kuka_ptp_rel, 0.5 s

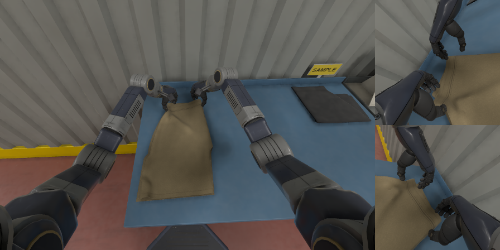R joints 4 56 -31 46 38 -61 -22, 687 -55 884, 2 0 -100, 79 61 2, 44, tips 15 17 125, 21 76 125, 4 76 125, -12 77 121, -28 79 109. L joints 11 51 -37 56 37 -62 -15, 668 87 873, 2 0 -100, -84 54 -2, 44, tips 15 -17 124, 21 -76 126, 4 -76 125, -12 -77 121, -28 -79 109. Torso joints 594. Base. Head 0 53. Camera 110 0 1447, 60 0 -80, 0 -100 0

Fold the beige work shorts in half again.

R: PTP_REL {A1 -2.28, A2 0.59, A3 0.79, A4 -7.79, A5 1.40, A6 5.21, A7 -3.40}
R: GRIP(44.4)
L: PTP_REL {A1 -0.65, A2 -1.41, A3 -0.02, A4 -2.16, A5 -0.25, A6 3.04, A7 -1.05}
L: GRIP(44.4)
